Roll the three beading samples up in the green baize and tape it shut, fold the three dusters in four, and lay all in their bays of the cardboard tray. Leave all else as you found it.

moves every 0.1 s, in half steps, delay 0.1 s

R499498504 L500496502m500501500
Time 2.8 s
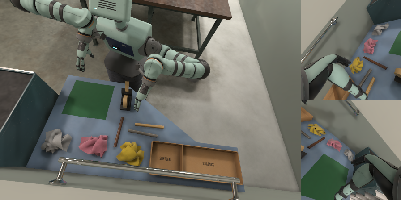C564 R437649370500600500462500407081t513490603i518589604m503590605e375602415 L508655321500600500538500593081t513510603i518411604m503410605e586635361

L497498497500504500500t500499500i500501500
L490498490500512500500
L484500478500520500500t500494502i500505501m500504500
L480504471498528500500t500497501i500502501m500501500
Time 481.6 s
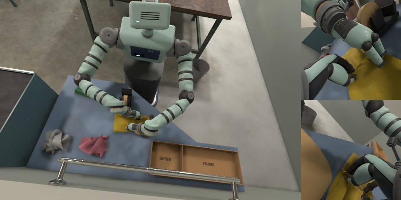C564 R503716319500600500599500488006t513533603i517549604m503553604e422678364 L500716300500600506599501488005t513466602i518449604m503448604e578673340

R500502502t501508497i500494498m500497499 Li500504499
Rt501508497m500497499 L502502500t501494498i500505499m500502500
Rt501507497i500495498m500497499
Lm500502500
L502504502t501493498
Lm500502500
hold
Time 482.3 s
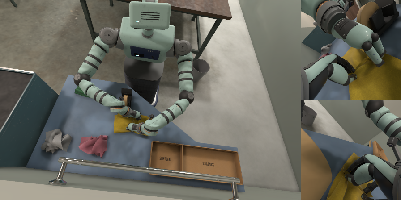C564 R503716319500600500599500488000t513535602i517548604m503549603e422678364 L500716300500600506599501488002t513465603i517451604m504451604e578673340

Rt501507498 Lt501492497i499505498
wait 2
Ri500494498
Rm500499500 L502502502
R500498502 L502498502502498498500
R500492502 L502494500
R502484502t501507497 L502486502500500498500m500502499
R502474502i499494498 L502476502
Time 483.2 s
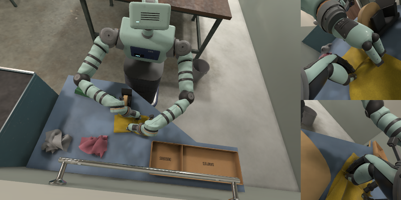C564 R503715319500600500599500488000t513536602i518547604m503548603e422678363 L501715300501600507599500488001t513465602i517451604m504451604e578673340

R502468502 L502468502
R502466502500498500500 L501464504
R500462502 L501462504
R500458502 L502458502
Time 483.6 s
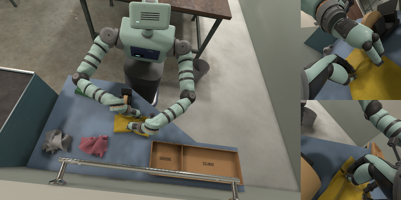C564 R503708319500600500599500488000t513536602i517548604m503548603e422674362 L501709300501600507599500488001t513465602i517451604m503451604e578670339

R502464502 L502464502
R502474502 L502474502
R500486502 L500484502
L500494502
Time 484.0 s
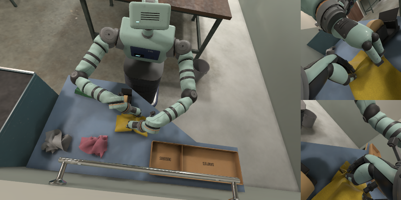C564 R503702319500600500599500488000t513536602i517548604m503548603e422670361 L501702300501600507599500488001t513464602i517451604m503451604e579666338

hold
hold
hold
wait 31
R502484500 L502484500
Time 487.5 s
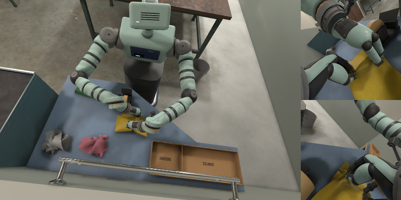C564 R503702319500600500599500488000t513537602i517548604m503548603e422670361 L501702300501600507599500488001t513464602i517451604m503451604e579666338

R502472498 L502472498
R503460497 L505460497
R505452497 L505452497
R505450497 L503450495
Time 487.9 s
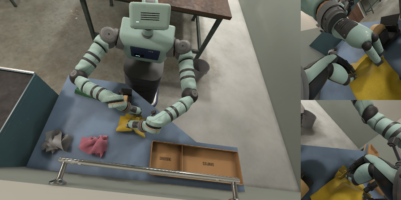C564 R503696318500600500599500488000t513537602i517548604m503548603e422667360 L501696299501600507599500488001t513464602i517451604m503451604e579663338

R503450495 L503448495
R503448495 L505448495
R505450495 L505450495
R505460497 L505460497
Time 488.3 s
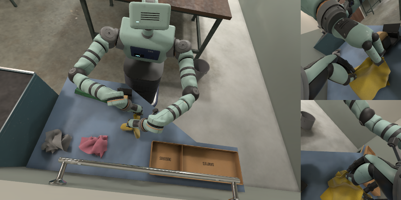C564 R504685316500600500599500488000t513537602i517548604m503548603e424660358 L502685297501600507599500488001t513464602i517451604m503451604e577657337

R502474498 L502472498
R500486500 L500484500
R500492502
hold
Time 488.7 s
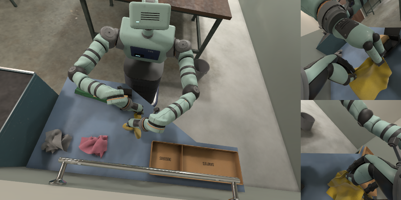C564 R505680316500600500599500488000t513537602i517548604m503548603e425656357 L502680297501600507599500488001t513464602i517451604m503451604e576653337

hold
hold
hold
hold
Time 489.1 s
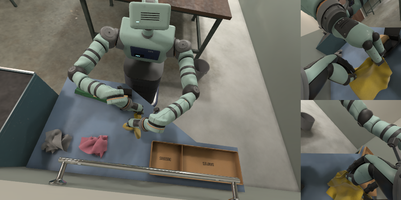C564 R505680316500600500599500488000t513537602i517548604m503548603e425656357 L502681297501600507599500488001t513464602i517451604m503451604e576653337

hold
L501496504
hold
hold
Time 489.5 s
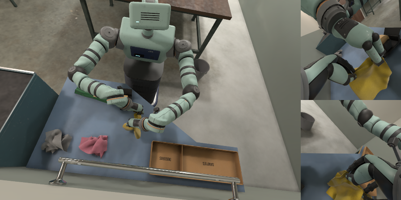C564 R505680316500600500599500488000t512537602i517548604m503548603e425656357 L502680297501600507599500488001t513464602i517451604m503451604e576653337

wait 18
R500498502t501506498
Rt501502500i500496499m500500501
R502498502t501494501i500502500m500504501
R502500502t500489502i500505501m500505501
Rt500489502m500504501
R500500502t500490502i500507501m500505501
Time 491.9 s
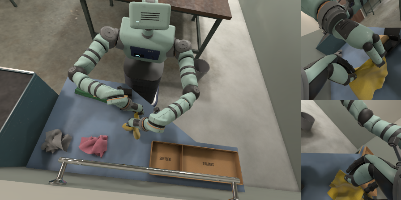C564 R505681316500600500599500488009t513530603i517551605m503552605e425656357 L502680297501600507599500488001t513464602i517451604m503451604e576653337

R500500502t500495500i500504500
R500502502t500494500i500506500m500506500
R502504502t500498500i500502500m500502500
R501508504t500494500i500506500m500506500
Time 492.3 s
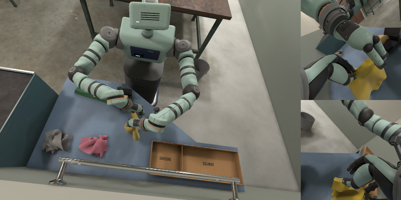C564 R505682315500600500599500488023t512522604i517557605m503557605e425657357 L502680297501600507599500488001t513464602i517451604m503451604e576653337

R499514504t500497500i500502500m500503500
R500514502t500494500i500505500m500505500
R502508502t500496500
R502502502
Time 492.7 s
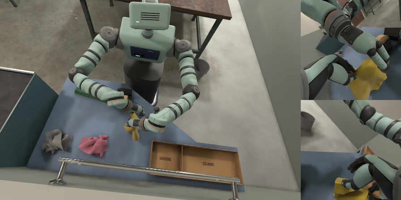C564 R505685316500600500599500488032t512517604i517562605m503562605e425659358 L502680297501600507599500488001t513464602i517451604m503451604e576653337

Rm500501500
hold
hold
hold
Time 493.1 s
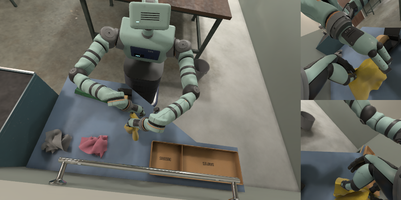C564 R505685316500600500599500488036t512515604i517563605m503563605e425659358 L502680297501600507599500488001t513464602i517451604m503451604e576653337

hold
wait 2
R491496502496496499500i500501500
R483496502492490500500t500499500m500501500
R481496502488484499500
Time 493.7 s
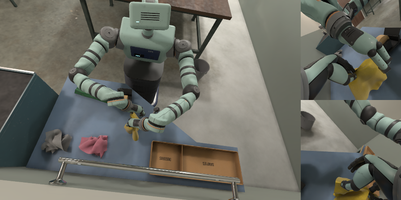C564 R504685316500600499599500490036t512515604i517563605m503563605e424659358 L503680297501600507599500488001t513464602i517451604m503451604e576653337

R481496502485482501500
R485502501491486502500
R492508498
R496516499498498500500
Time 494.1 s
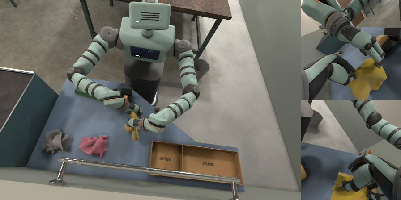C564 R500685315500600490600500501037t512514604i517564605m503564605e422661359 L502680297501600507599500488001t513464602i517451604m503451604e576653337

R498522500
R498520500
R500514500
R500508502
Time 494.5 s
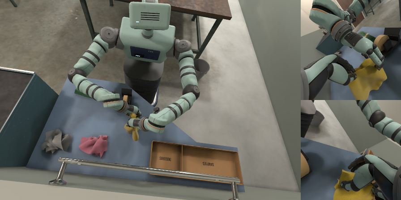C564 R499690314500599490600500502037t512514604i517564605m503564605e421664360 L502681297501600507599500488001t513464602i517451604m503451604e576653337

hold
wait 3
Rt501502500i500499500m500499500
Rt501508499i500495499m500497499
R502496502t501513498i500492499m500495499
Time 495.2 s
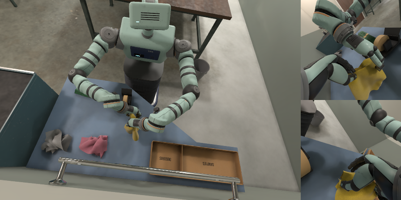C564 R499692314500599490600500502036t513515604i517564605m503564605e421665360 L502680297501600507599500488001t513464602i517451604m503451604e576653337

Rt501513498i500491499m500495499
Rt501510498i500493499m500495499
Rt500507498i500494499m500495499
Rt500505499i500495499m500495500
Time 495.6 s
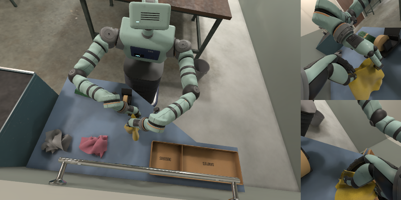C564 R499692314500599490600500502014t514529602i517554604m503558604e421665360 L502680297501600507599500488001t513464602i517451604m503451604e576653337

Rt500504500
Rt500503500i500497500m500497500
Rt500504500i500497500m500497500
Rt500504499i500497499m500497499
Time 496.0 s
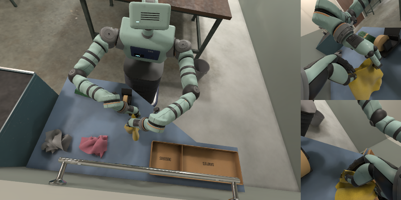C564 R499692314500599490600500502005t514534602i517549603m503553604e421665360 L502680297501600507599500488001t513464602i517451604m503451604e576653337

Rt500504499i500496499m500497499
Rt500504499i500496499m500497500
hold
Rt500505499i500495499m500497500
hold
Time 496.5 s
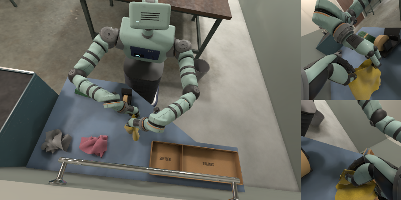C564 R499692314500599490600500502002t514535602i518548604m503550604e421665360 L502680297501600507599500488001t513464602i517451604m503451604e576653337

Rt500506498i500494498m500497499
Rm500496499
Rt500507498i499494498
hold
Ri499493498
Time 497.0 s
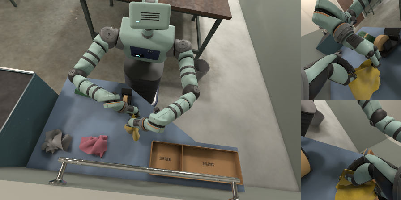C564 R499692314500599490600500502001t514535602i518548604m503549605e421665360 L502680297501600507599500488001t513464602i517451604m503451604e576653337

hold
R502496502t500508497m501496499
R503490503502504500500
R507484504506508501500i500492497
R513476507506508499500
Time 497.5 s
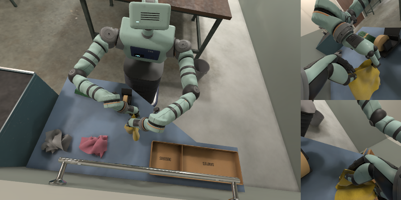C564 R500691314500600490600500501001t514535603i517548605m504548605e421664360 L502681297501600507599500488001t513464602i517451604m503451604e576653337

R515472507508510500500m500496498
R515472507508512500500
R515472507508512500500
R511476507506508499500
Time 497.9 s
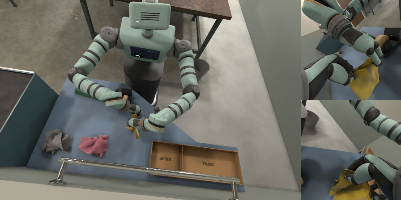C564 R502686316500600497600500493001t514535603i518548605m504548605e423660359 L502680297501600507599500488001t513464602i517451604m503451604e576653337

R507484506504506499500
R505492503
hold
hold
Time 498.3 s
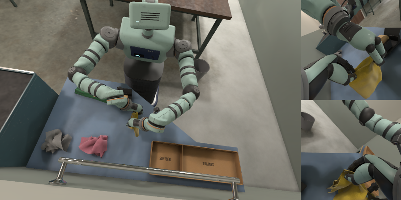C564 R504683316500600500599500488001t514535603i518548605m504548605e424658358 L502680297501600507599500488001t513464602i517451604m503451604e576653337

hold
R499496504
hold
hold
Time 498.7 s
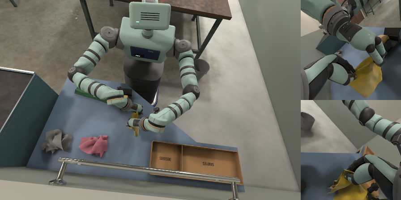C564 R504683316500600500599500488001t514535603i518548605m504548605e424658358 L502680297501600507599500488001t513464602i517451604m503451604e576653337

hold
hold
hold
hold
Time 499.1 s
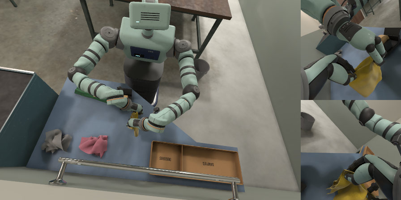C564 R504683316500600500599500488001t514535603i518548605m504548605e424658358 L502680297501600507599500488001t513464602i517451604m503451604e576653337

R503506503 L502508502
R506518501 L504520501
R508528500 L508528502
R512532501 L514534501
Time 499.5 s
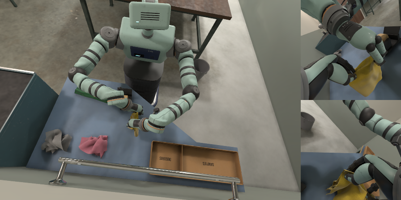C564 R505685316500600500599500488001t514535603i518548605m504548605e424659358 L503683297501600507599500488001t513464602i517451604m503451604e577655337

R520530502 L520536502
R526530504 L526532504
R528528502499500504500 L528530504502500502500
R530526503500500508500 L530530503503500507500e527522508
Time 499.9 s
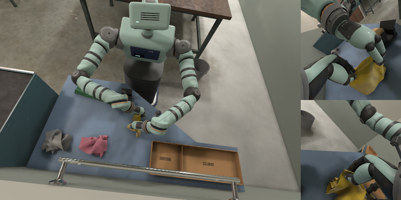C564 R509693316500600501599500488001t514535603i518548605m504548605e427664357 L507691297501600507599500488001t513464602i517451604m503451604e581660338

R533526501501500513500 L533528501501500513500
R534524502501500515500 L535526500501500515500
R534524502501500515500 L534526502501500515500
R533524501501500515500 L534526502503500515500
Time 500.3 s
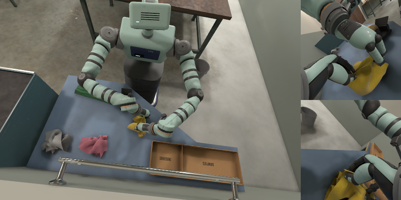C564 R516699316491600502599509488001t514535603i518548605m504548605e436664354 L514698296493599509599508488001t513464602i517451604m503451604e589666340

R533524501501500515500 L534526502502500517500
R534524502500500516500 L534528502500500516500
R534522502500500516500 L534526502502500517500
R535522500500500516500 L535524500502500517500
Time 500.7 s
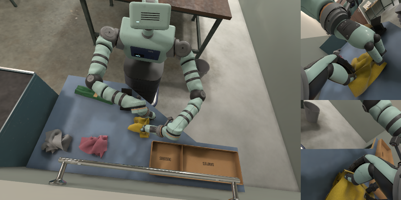C564 R523706316479598503597521489001t514534603i518548605m504548605e447663352 L521705296481598510597521488001t513464602i517451604m503451604e596674344

R537520500500500516500 L535524498502500517500
R537518500500500516500 L537522498503500515500
R537516498500500516500 L537520498501500515500
R537512498499500514500 L537518498501500515500
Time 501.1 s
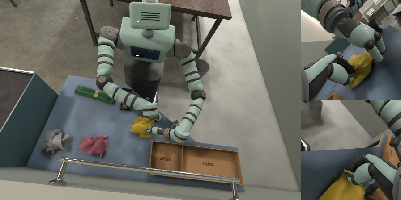C564 R531711315466594505593534489001t514534603i518548605m504548605e462662351 L529711295468594512594533489001t513464602i517451604m503451604e601680348

R529506498500500510500 L529512500502500511500
R520500500499500506500 L518506502501500506500
L508500502
R500496502
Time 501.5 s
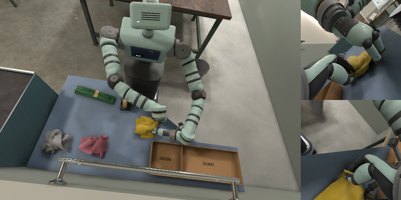C564 R538713314458591506590542490001t514534603i518548605m504548605e475661353 L536714294460591513590542490001t513464602i517451604m503451604e603684350

hold
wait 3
R497496503
L497498503
hold
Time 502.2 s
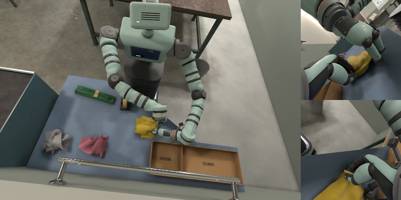C564 R538713314458591505590542489001t514534603i518548605m504548605e475660353 L536714294460591513590542490001t513464602i517451604m503451604e603684351

R497496503
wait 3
R500496502
R502496502t500506498i500495498m500498499
R502496502t499498500i500501500m500502500 L502498502t501494498
R502496502t499493501i500505500m500505500 Lt500497499i500503499m500501500
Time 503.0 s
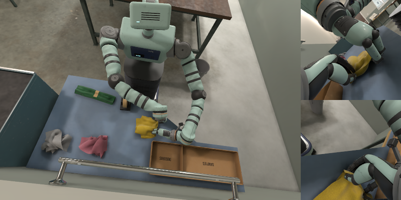C564 R538713314458591505590542489001t514534603i518548605m504548605e475660353 L536714294460591513590542490001t513464602i517451604m503451604e603684351

R502496502t499493502i500504501 L502496502t500505501i501499500m500498500
R502496502t499491501i500507501m500506501 L502496502t500512502i501494501m500495501
Rt500495501i500503501m500503501 L503496503i501495501m500496501
R499494504500502498500t500494500i500505500m500505500 Lt500511501i500493501m500494501
